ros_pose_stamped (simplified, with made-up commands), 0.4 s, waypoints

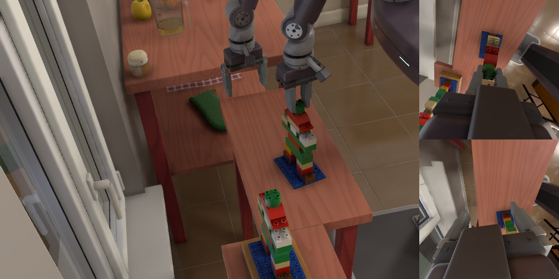R 479 -170 952, 0 0 -100, -98 -21 0, 94. L 379 3 991, 0 0 -100, -98 -21 0, 29. Base. Camera 656 958 1759, -3 -75 -65, -98 15 -12
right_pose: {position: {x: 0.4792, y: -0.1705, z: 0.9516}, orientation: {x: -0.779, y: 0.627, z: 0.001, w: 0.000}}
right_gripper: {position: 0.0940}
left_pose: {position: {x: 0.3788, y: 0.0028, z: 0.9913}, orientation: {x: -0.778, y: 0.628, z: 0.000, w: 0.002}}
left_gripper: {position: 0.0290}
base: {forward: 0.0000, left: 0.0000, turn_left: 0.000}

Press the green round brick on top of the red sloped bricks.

right_pose: {position: {x: 0.4791, y: -0.1705, z: 0.9517}, orientation: {x: -0.779, y: 0.627, z: 0.001, w: 0.000}}
left_pose: {position: {x: 0.3786, y: 0.0031, z: 0.9788}, orientation: {x: -0.778, y: 0.628, z: 0.000, w: 0.002}}
left_gripper: {position: 0.0000}
base: {forward: 0.0001, left: 0.0001, turn_left: 0.000}
